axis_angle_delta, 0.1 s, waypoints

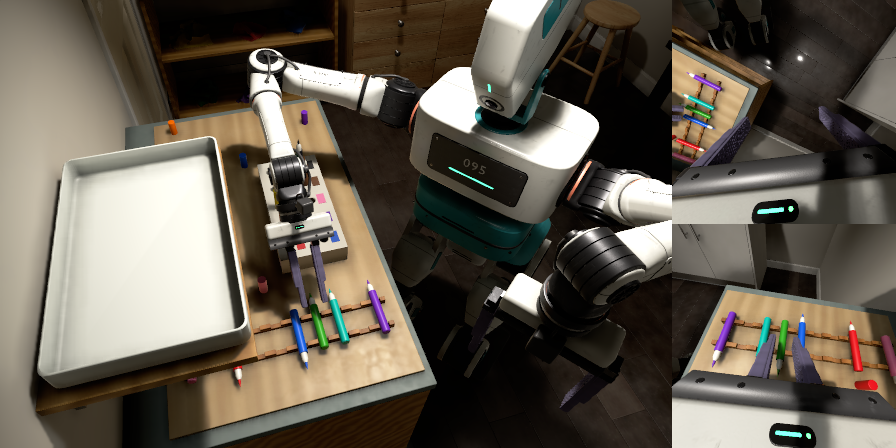R 493 -138 84, 41 56 -72, 81 -59 -1, 31. L 492 246 281, 0 0 -100, 0 100 0, 128. Base. Camera 865 202 929, -51 -39 -77, -61 79 0

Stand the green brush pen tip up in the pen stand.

right position: 0.2 0.3 -0.6; rotation: -0.12 -0.47 -0.87 1.1
left position: 0.0 0.0 0.0
